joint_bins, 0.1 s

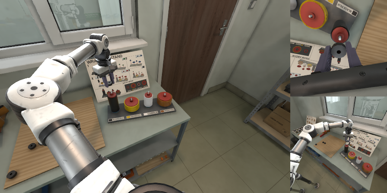R joints -66 108 98 69 70 89 -63, 774 323 237, 1 -1 -100, -88 47 -2, 31. Torso joints 581. Base. Camera 252 17 659, 72 15 -67, 20 -98 0

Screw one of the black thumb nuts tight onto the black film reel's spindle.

127 127 129 130 129 127 127 58 128 128 128 128
